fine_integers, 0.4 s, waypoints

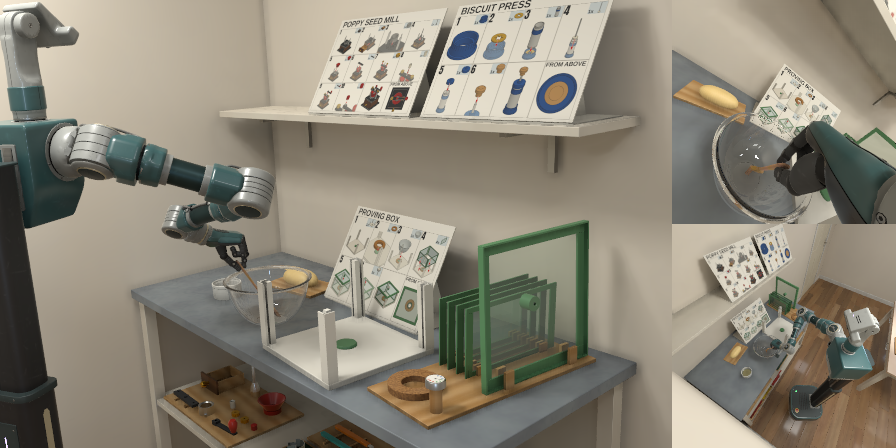R 468 -257 176, 25 -21 -95, 69 -65 33, 0, tips 15 38 124, 17 54 125, 7 45 63, -10 43 56, -22 41 51. Base. Camera -1130 -1194 710, 90 37 -23, 36 -93 -5
46811,-25708,17610,26015,11262,2038,0,1463,3825,12355,1656,5406,12504,655,4491,6266,-998,4314,5584,-2162,4137,5128,0,0,0

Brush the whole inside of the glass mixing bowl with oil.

46454,-22532,19051,28373,12222,602,36,1652,4959,11957,1831,4325,12096,651,4441,6305,-1029,4258,5597,-2088,4051,5202,2,0,1
